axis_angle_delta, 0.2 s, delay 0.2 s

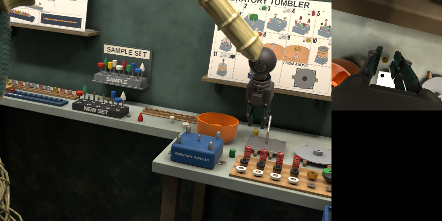R 955 -344 63, 26 21 -94, 61 -79 0, 32. Camera -31 -1448 520, 47 83 -30, 88 -47 8

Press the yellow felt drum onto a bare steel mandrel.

position: 0.4 0.4 -2.1
